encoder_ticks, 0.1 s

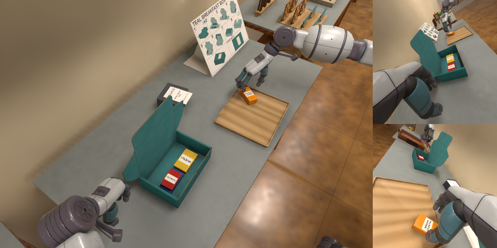R joints 86 58 -63 87 101 -63 -47, 765 -333 93, 0 1 -100, 42 91 1, 63, tips 22 16 154, 30 99 155, 6 100 155. L joints 70 66 -33 91 98 -75 -44, 710 460 175, 0 0 -100, -54 84 0, 49, tips 21 -24 153, 30 -93 155, 6 -93 155. Torso joints 445. Base. Camera 375 533 942, 42 -45 -79, -73 -68 1
3032,2712,1336,3036,3196,1336,1517,63,22,16,154,30,99,155,6,100,155,2843,2801,1670,3082,3165,1194,1550,49,21,-24,153,30,-93,155,6,-93,155,445,0,0,2048

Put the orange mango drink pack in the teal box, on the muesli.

3025,2711,1335,3035,3193,1342,1515,63,22,17,154,30,99,155,6,100,155,2843,2800,1670,3082,3165,1194,1550,49,21,-24,153,30,-94,155,6,-93,155,445,0,0,2048
